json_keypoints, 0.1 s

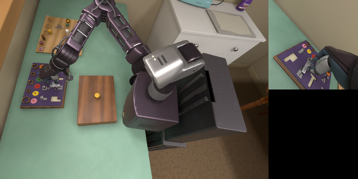R 465 -86 873, 0 0 -100, 94 35 0, 2, tips 12 28 105, 13 48 105, 5 37 59, -8 34 53, -17 33 48. Base. Camera 195 201 1490, -16 -47 -87, -97 -9 23
{"arm": {"points": [464.8, -85.3, 993.3, 454.6, -89.4, 873.4, 475.0, -81.9, 873.3], "thumb": [12.3, 27.9, 105.0], "index": [13.4, 47.5, 105.3], "middle": [5.4, 37.1, 59.4], "ring": [-8.1, 34.3, 52.8], "little": [-17.5, 32.8, 48.2]}, "base": [0.0, 0.0, 0.000]}

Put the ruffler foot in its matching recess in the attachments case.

{"arm": {"points": [453.9, -43.8, 982.9, 443.8, -46.2, 862.9, 463.9, -41.9, 862.9], "thumb": [12.6, 31.8, 104.1], "index": [13.4, 43.8, 104.7], "middle": [5.3, 37.0, 59.2], "ring": [-8.2, 34.5, 52.6], "little": [-17.2, 32.8, 48.2]}, "base": [-0.1, -0.1, 0.000]}
